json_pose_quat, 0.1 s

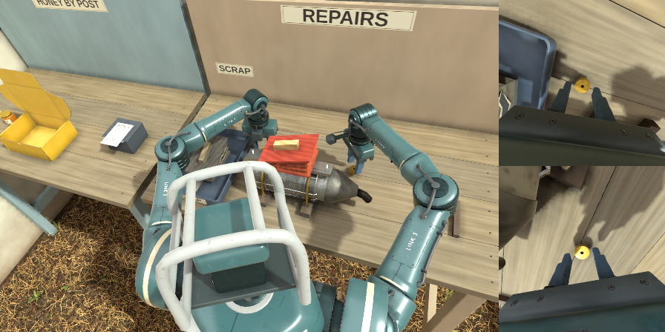R 579 -137 40, 0 1 -100, 82 57 1, 40. L 588 178 39, 0 -1 -100, 8 -100 1, 40. Base. Camera -171 -165 921, 57 31 -76, 33 -93 -13
{"right": {"position": [0.579, -0.137, 0.040], "rotation": [0.002, -0.462, -0.887, -0.006], "gripper": 0.040}, "left": {"position": [0.588, 0.178, 0.039], "rotation": [0.004, 0.999, 0.040, -0.002], "gripper": 0.040}, "base": [0.000, 0.000, 0.000]}

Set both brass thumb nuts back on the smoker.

{"right": {"position": [0.579, -0.137, 0.022], "rotation": [0.001, -0.462, -0.887, -0.007]}, "left": {"position": [0.588, 0.178, 0.021], "rotation": [0.005, 0.999, 0.040, -0.001]}}
